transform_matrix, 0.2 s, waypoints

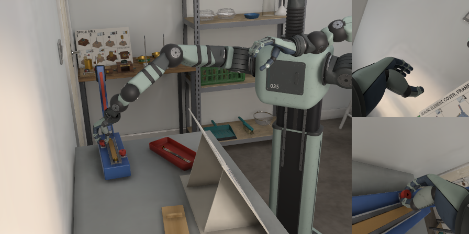R 510 -600 81, 0 0 -100, -4 -100 0, 18, tips 12 23 104, 20 54 105, 5 54 104, -8 35 48. L 434 2 452, 59 -50 -64, -49 41 -77, 49, tips 12 -8 104, 17 -70 105, 4 -70 105, -11 -71 102. Base. Camera 1567 433 755, -78 -50 -37, -53 85 -4
right matrix: 0.999 -0.038 -0.003 0.510 -0.038 -0.999 -0.005 -0.600 -0.003 0.005 -1.000 0.081; gripper: 0.018; thumb: 0.012 0.023 0.104; index: 0.020 0.054 0.105; middle: 0.005 0.054 0.104; ring: -0.008 0.035 0.048
left matrix: -0.640 -0.492 0.590 0.434 -0.768 0.405 -0.496 0.002 0.005 -0.770 -0.638 0.452; gripper: 0.049; thumb: 0.012 -0.008 0.104; index: 0.017 -0.070 0.105; middle: 0.004 -0.070 0.105; ring: -0.011 -0.071 0.102
base: 0.000 0.000 0.000

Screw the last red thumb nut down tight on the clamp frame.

right matrix: 1.000 0.016 -0.005 0.509 0.016 -1.000 -0.005 -0.602 -0.005 0.005 -1.000 0.082; thumb: 0.011 0.023 0.104; index: 0.020 0.055 0.105; middle: 0.005 0.055 0.104; ring: -0.008 0.034 0.049
left matrix: -0.640 -0.491 0.591 0.435 -0.768 0.406 -0.495 0.003 0.003 -0.771 -0.637 0.452; thumb: 0.013 -0.008 0.104
base: 0.000 0.000 -0.001
